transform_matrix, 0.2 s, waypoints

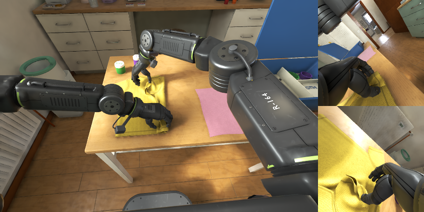R 611 30 34, 0 -26 -97, 9 96 -26, 43, tips 12 12 104, 18 67 106, 3 67 105, -10 68 102, -23 69 92. L 375 -32 30, 0 -26 -97, 0 97 -26, 36, tips 12 -15 104, 17 -64 105, 3 -64 105, -11 -64 102, -23 -66 92. Base. Camera 130 -5 459, 62 -5 -79, -8 -100 0
right matrix: -0.996 0.086 0.005 0.611 0.082 0.963 -0.257 0.030 -0.027 -0.255 -0.966 0.034; gripper: 0.043; thumb: 0.012 0.012 0.104; index: 0.018 0.067 0.106; middle: 0.003 0.067 0.105; ring: -0.010 0.068 0.102; little: -0.023 0.069 0.092
left matrix: -1.000 -0.003 -0.004 0.375 -0.002 0.965 -0.261 -0.032 0.004 -0.261 -0.965 0.030; gripper: 0.036; thumb: 0.012 -0.015 0.104; index: 0.017 -0.064 0.105; middle: 0.003 -0.064 0.105; ring: -0.011 -0.064 0.102; little: -0.023 -0.066 0.092
base: 0.000 0.000 0.000

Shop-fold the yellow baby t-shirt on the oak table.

right matrix: -0.995 0.095 0.003 0.610 0.091 0.966 -0.240 0.030 -0.025 -0.239 -0.971 0.035; gripper: 0.044; thumb: 0.012 0.011 0.104; little: -0.023 0.070 0.092
left matrix: -1.000 -0.003 -0.003 0.375 -0.002 0.972 -0.237 -0.033 0.003 -0.237 -0.972 0.030; gripper: 0.040; thumb: 0.012 -0.012 0.104; index: 0.018 -0.066 0.105; middle: 0.003 -0.066 0.105; ring: -0.010 -0.067 0.102; little: -0.023 -0.068 0.092
